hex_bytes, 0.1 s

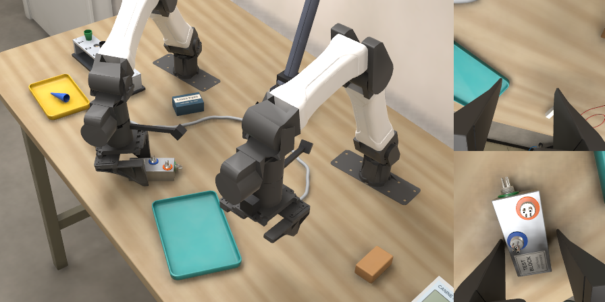R -169 999 1110, 7 100 -2, 1 -2 -100, 75. L 103 901 867, 0 100 0, 72 0 -69, 75. Camera 1013, 1 65 76, 100 -1 0

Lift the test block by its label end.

8027E18078248027FD628800800800800800800000
